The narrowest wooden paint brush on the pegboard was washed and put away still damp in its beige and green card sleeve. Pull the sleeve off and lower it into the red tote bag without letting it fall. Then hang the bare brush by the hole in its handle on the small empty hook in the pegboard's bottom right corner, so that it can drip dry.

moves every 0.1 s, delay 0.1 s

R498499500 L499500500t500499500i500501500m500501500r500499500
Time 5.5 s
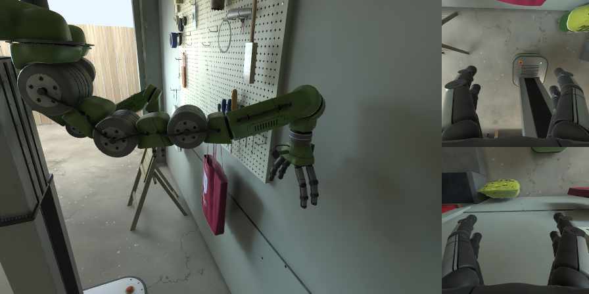C523 R556593396500600500459500591126t518426647i518574647m482574647r482426647e480546391 L427610503500600500540500409126t518574647i518426647m482426647r482574647e360574474

R498496506500500498500t500506500i500494500m500494500r500506500 L502499501500498499500t500494500i500506500m500506500r500494500
R499491514501500494500t500512500i500489500m500489500r500511500 L507498502499494499500t500488500i500512500m500512500r500488500
R498483528501501489500t500511500i500489500m500489500r500511500 L516498503497489498500t500489500i500511500m500511500r500489500
R496474542502501484500t500509499i500490499m500490499r500510499 L527497505496483496500t500491500i500511500m500511500r500489500
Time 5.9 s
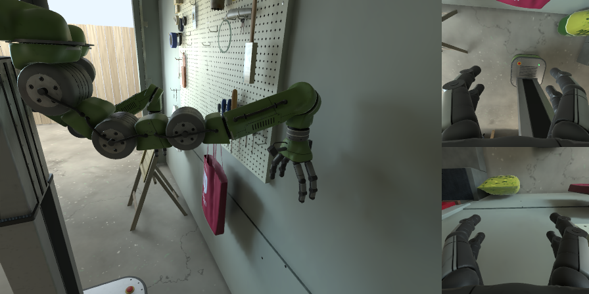C523 R556589403509600501460503592110t518437647i518563647m482563647r482437647e477549394 L431610504501600498548498413110t518563647i518437647m482437647r482563647e364574476

R490467551504501481500t500506500i500489500m500489500r500511500 L533496506496478494500t500494500i500511500m500511500r500489500
R484462553506501479500t500505500i500489500m500489500r500511500 L536495507495476494500t500495500i500511500m500511500r500489500
R476460549508501480500t500505500i500489500m500489500r500511500 L537495506495476494500t500495500i500511500m500511500r500489500
R468460543509501482500t500507500i500496500m500496500r500504500e485510509 L537494506495476494500t500493500i500511500m500511500r500489500e528508514
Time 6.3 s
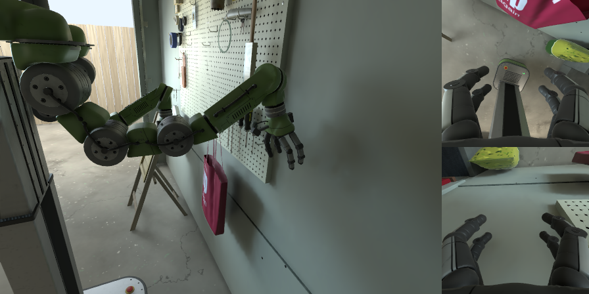C523 R552573425539592507464509593089t518445647i518550647m482550647r482450647e466559403 L447608506510599493575488434089t518555647i518450647m482450647r482550647e377578481

R460462534510501484500t500508500i500496500m500496500r500504500 L537493504495476494500t500492500i500511500m500511500r500489500
R453463526511500484500t500503500i500499500m500499500r500501500 L536492504495475494500t500492500i500511500m500511500r500489500
R451462524511500484500t500511500i500476497m500476497r500524497 L533484503494475495500t500491500i500512500m500512500r500488500e524497511
R454461526511499483500t500499500i500498500m500498500r500502500 L528475500492476496500t500491500i500505500m500505500r500495500e520484509
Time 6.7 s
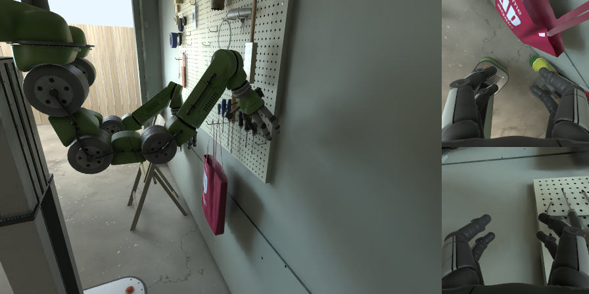C523 R535556440561577519466504594073t518453647i518542647m482542647r482458647e452567407 L463604507519598489592478467065t518545647i518464647m482464647r482536647e388579486

R459459529510499479500t500503500i500497500m500497500r500503500 L524466498491477497500t500492500i500505500m500505500r500495500e519477508
R464459532509499474500t500499500i500510501m500510501r500490501 L521460497490477498500t500489500i500503500m500503500r500497500e518473509
R469456535510498472500i500506500m500506500r500494500 L520455497489477498500t500494499i500512498m500512498r500488498e517470509
R473454535511497472500e488512509 L519455496489477499500t500476493i500536487m500536487r500464487e519475510
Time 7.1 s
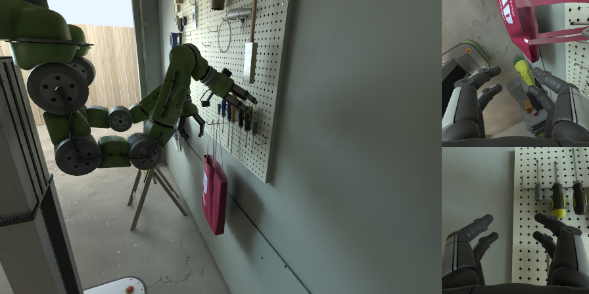C523 R520537454584547528466504594073t518455647i518544647m482544647r482456647e440576414 L473588505526595483597474504047t518533647i518470647m482470647r482530647e396567490

R477453534513496473500e489508506 L519455496489477499500t500498500i500502500m500502500r500498500e519475509
R481453533515495474500e490508504 L519455495489478499500i500488503m500488503r500512503e517474508
R485461527513496479500 L518456495489478499500e516474507
R489473518510497486500 L518458495490479499500e516477507
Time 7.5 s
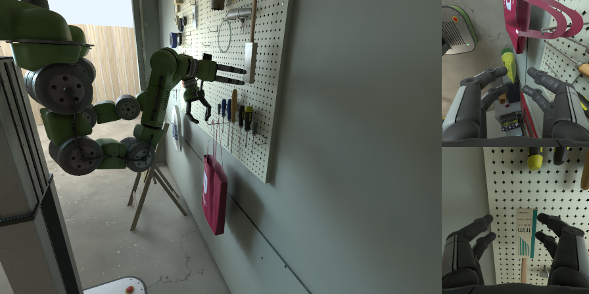C523 R513517469592509538461501592075t518455647i518545647m482545647r482455647e433580419 L482568503532592477589479540041t518530647i518473646m482473646r482527646e404556493

R494485509506497492500 L515465496492482499500e514482506
R498494503 L510476497494488499500e510489504
L504487498497493499500e505495503
R499500499500500499500
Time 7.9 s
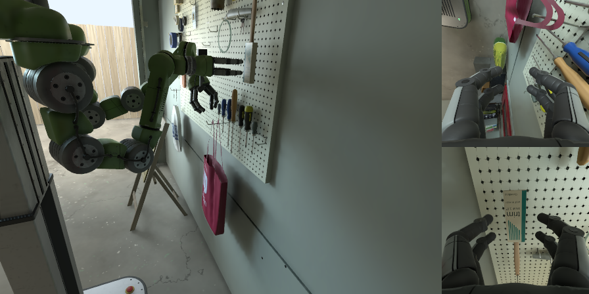C523 R511513472591500541459500591075t518455647i518545647m482545647r482455647e432581419 L487557502537590476579483559045t518531647i518470647m482470647r482530647e408550494

R499500499 L499499498
L499499499
hold
hold
hold
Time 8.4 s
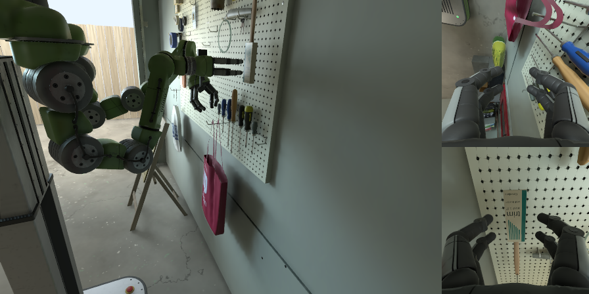C523 R511513472591500541459500591075t518455647i518545647m482545647r482455647e432581419 L487557502538589476579483559045t518531647i518470647m482470647r482530647e408550494

R499499498 L498499498
hold
hold
hold
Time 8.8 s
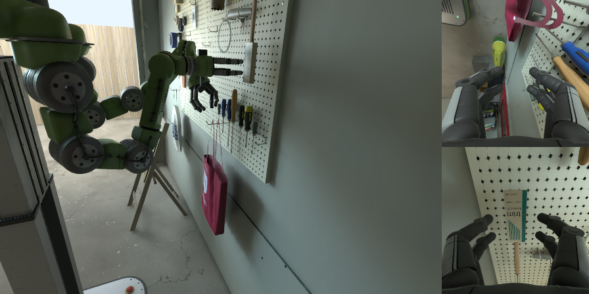C523 R511513471591500541459500591075t518455647i518545647m482545647r482455647e432581419 L487557502538589476579483559045t518531647i518470647m482470647r482530647e408550494

hold
R505499502
R511499506
R519499509
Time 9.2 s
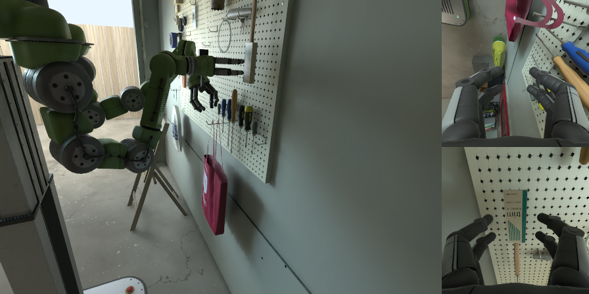C523 R514512473591500541459500591075t518455647i518545647m482545647r482455647e434581420 L487557502538589476579482559045t518531647i518470647m482470647r482530647e408550494

R524499512t500502500i500497500m500497500r500503500
R523499511i500496500m500496500r500504500
R519499509500500500500t500511499i500483499m500483499r500517499
R513499505t500503500i500498500m500498500r500502500
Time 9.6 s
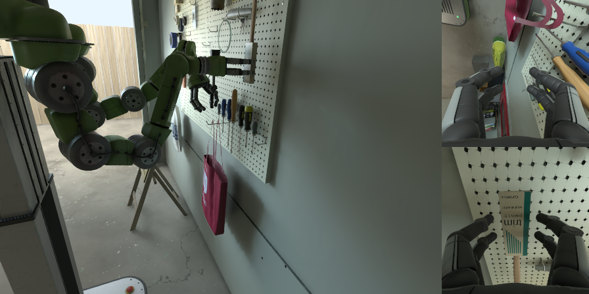C523 R524512477591500541459500591065t518459647i518539647m482539647r482461646e439578422 L487557502538589476579483559045t518531647i518470647m482470647r482530647e408550494

R506499503t500510498i500487498m500487498r500513498
R502499501t500497500i500506500m500506500r500494500
hold
Rr500492501
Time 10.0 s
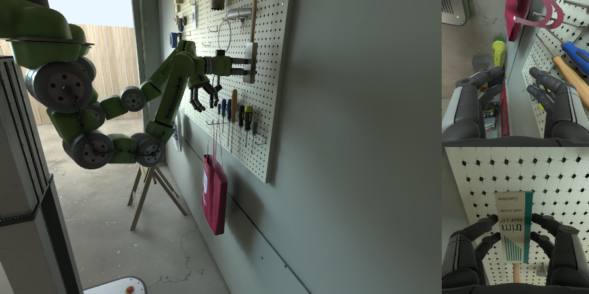C523 R527512478591500541459500591061t518461646i518538646m482538646r482462646e440577423 L487557502538589476579482559045t518531647i518470647m482470647r482530647e408550494

Rt500504500i500496500m500496500r500504500
Ri500495500m500495500r500505500
Rt500505500i500495500m500495500r500505500
Rt500505500i500495500m500495500r500505500
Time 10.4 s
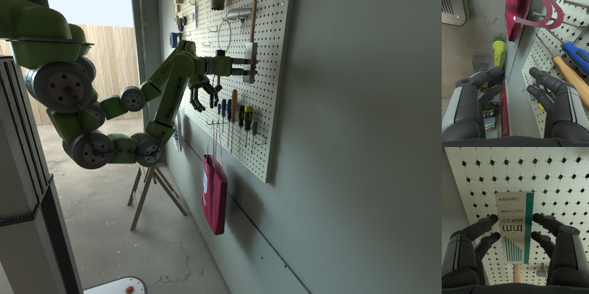C523 R527513478591500541459500591055t518464646i518535646m482535646r482464646e440577423 L487557502538589476579483559045t518531647i518470647m482470647r482530647e408550494

R498499498t500505500i500495500m500495500r500505500
Rt500505500i500495500m500495500r500505500
Rt500499500i500500501m500500501r500505500
R499499499t500509498i500487497m500487497r500513497
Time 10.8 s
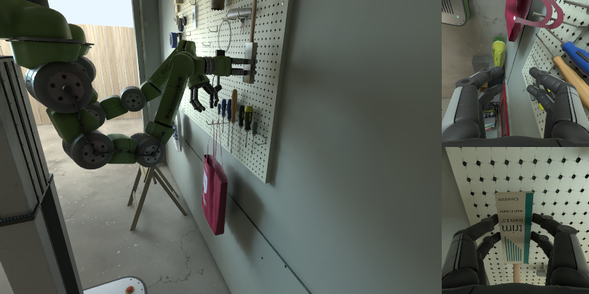C523 R526512478591500541459500591049t518468647i518533647m482533647r482468647e440577423 L487557502538589476579483559045t518531647i518470647m482470647r482530647e408550494

Rt500519495i500473492m500472492r500526492
Rt500526491i500463485m500463485r500536485
Ri500464486m500464486
R499501499
R499504499
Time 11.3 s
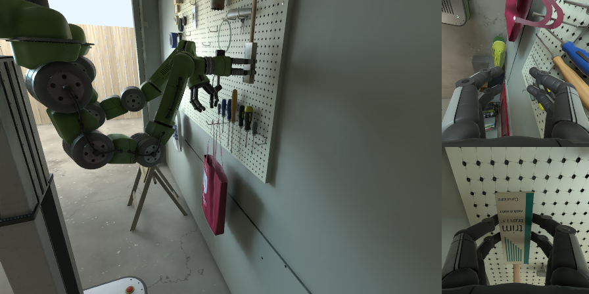C523 R526513478591500541459500591045t518470646i518531646m482531646r482470646e440577423 L487557502538589476579483559045t518531647i518470647m482470647r482530647e408550494

R498512498r500535486
R497522498499500502500
R495534498
R493538496499500502500
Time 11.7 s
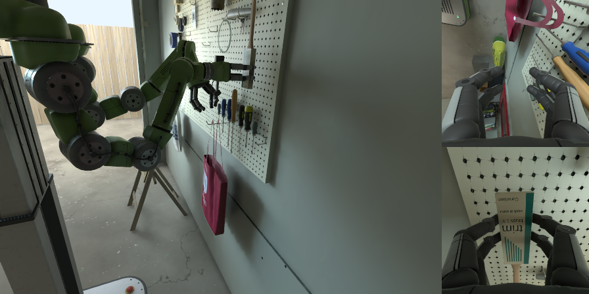C523 R525521478591502541459500591045t518470646i518531646m482531646r482470646e437582419 L487557502538589476579483559045t518531647i518470647m482470647r482530647e408550494

R493542496
R494544496500500501500
R493546496
R492546496500500499500
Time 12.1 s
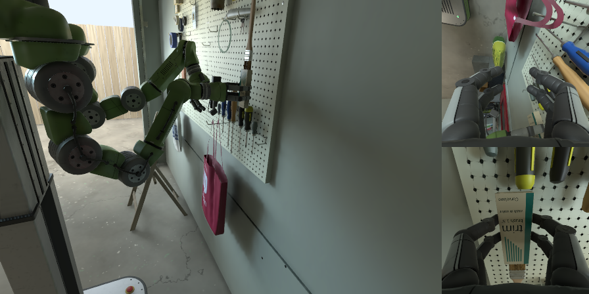C523 R523541477591504541459500591045t518470646i518531646m482531646r482470646e428592410 L487557502538589476579483559045t518531647i518470647m482470647r482530647e408550494

R486544497499499496500
R480541499498498493500
R477537503495496489500
R476536509492494487500e480519477
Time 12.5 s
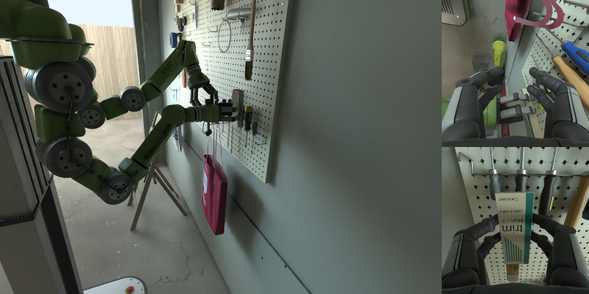C523 R515559477590497544457508590045t518470646i518531646m482531646r482470646e416601399 L487557502538589476579483559045t518531647i518470647m482470647r482530647e408550494

R476536512491494486500
R477536514490494485500
R479535513490493486500 L502498497
R480533512491494488500 L504500493
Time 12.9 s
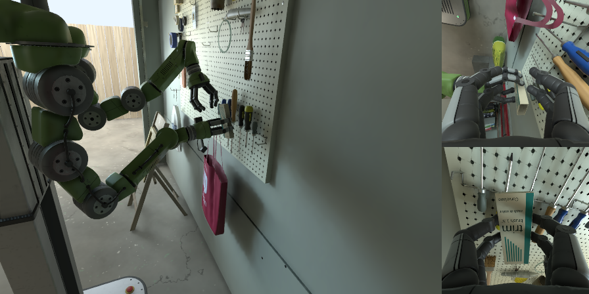C523 R506574484584487553453531582045t518470646i518531646m482531646r482470646e409606391 L487557501538589476579483559045t518531647i518470647m482470647r482530647e409550494

R484524509494495490500 L507499488
R489515506496496493500 L509498485499500500500
R495508502 L508498486
L505498491
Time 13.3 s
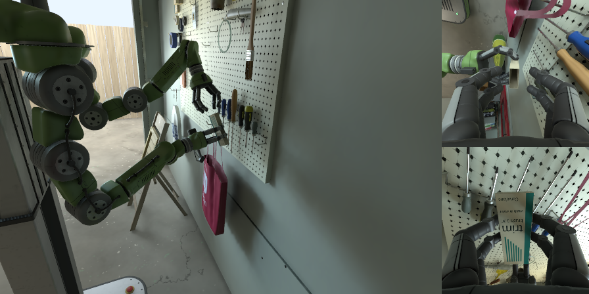C523 R501582487579483559452542577045t518470646i518531646m482531646r482470646e407608389 L491557496537589475579483559045t518531647i518470647m482470647r482530647e412550492

L501499495
hold
hold
hold
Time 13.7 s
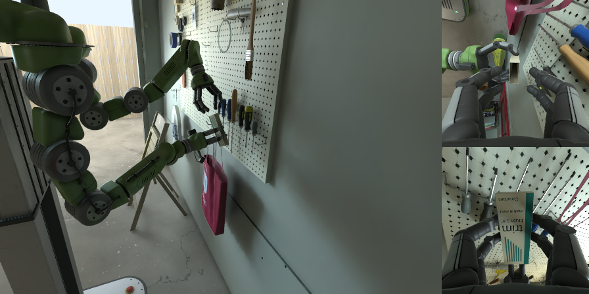C523 R501582487579483559452542577045t518470646i518531646m482531646r482470646e407608389 L491557495538589475579483559045t518531647i518470647m482470647r482530647e412551492

hold
hold
L500501498t500498500i500501500m500501500r500499500
L501504497t500495499i500507499m500507499r500493499
L503509496t500498500i500503500m500503500r500497500e500505498
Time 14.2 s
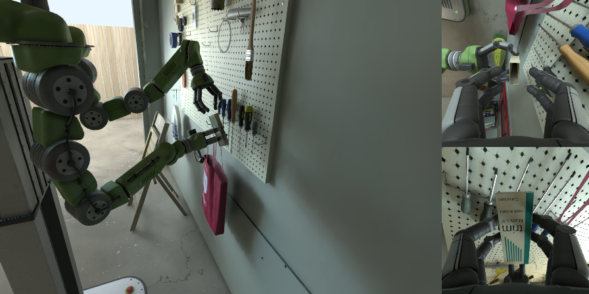C523 R501582487579483559452541577045t518470646i518531646m482531646r482470646e407608389 L492558494538589475579483559039t518528646i518473646m482473646r482527646e412551492

L505513495t500497499i500504499m500504499r500496499e499506497
Re501499501 L505514494501500499500t500492498i500510497m500510497r500489497e502510497
L505514494t500498500i500503500m500503500r500497500
L504510495t500501501i500497501m500497501r500503501
